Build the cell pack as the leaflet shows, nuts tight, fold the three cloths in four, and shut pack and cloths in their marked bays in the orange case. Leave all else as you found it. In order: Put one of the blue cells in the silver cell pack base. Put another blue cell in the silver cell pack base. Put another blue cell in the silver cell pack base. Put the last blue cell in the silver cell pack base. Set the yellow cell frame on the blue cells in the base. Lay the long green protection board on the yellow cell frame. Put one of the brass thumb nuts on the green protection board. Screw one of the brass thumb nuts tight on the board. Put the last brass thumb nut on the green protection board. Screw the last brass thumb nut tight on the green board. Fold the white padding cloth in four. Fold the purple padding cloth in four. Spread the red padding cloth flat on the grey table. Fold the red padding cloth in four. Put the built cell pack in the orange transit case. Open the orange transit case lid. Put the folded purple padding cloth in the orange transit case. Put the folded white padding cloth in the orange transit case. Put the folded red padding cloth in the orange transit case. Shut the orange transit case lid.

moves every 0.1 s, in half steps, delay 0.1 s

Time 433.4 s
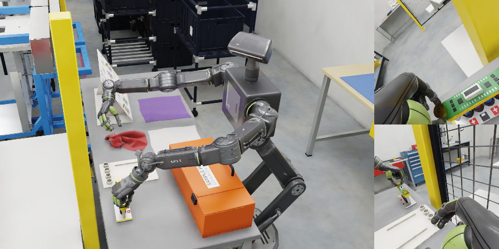C534 R421783661555566448439489421040t515519625i524574625m507574625r490540566l478539559e482752719 L445794545500600500596500529009t512471624i517436625m507456573r490459565l479460559e543729549

Lt496488498i505510497
Lt497487498i504511497
Lt498487498i502511497
Li500512497
L503498503500502500500t495497500i503504500
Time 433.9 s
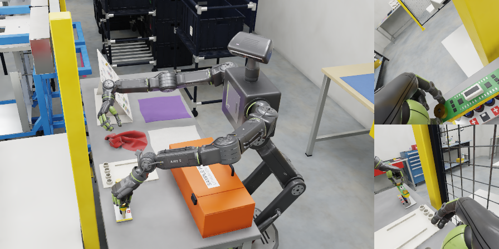C534 R421783661555566448439489421040t515519625i524574625m507574625r490540566l478539559e482752719 L445794545500600500596500529004t505467624i526438626m507456573r490459565l479460559e543729549

Lt494501500i504501499
Lt495503500i504500499
Lt500505500i500497499
Lt507508500i493495500
Lt513508500i487493500
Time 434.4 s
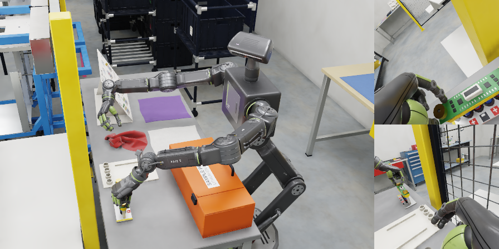C534 R421783661555566448439489421040t515519625i524574625m507574625r490540566l478539559e482752719 L445794546500600500596500529006t499468624i530437625m507456573r490459565l479460559e543729549

Lt514506500i487495500
Lt509501500i491500500
Lt505494499i497506499
Lt502489498i500511498
Lt499489498i501511498
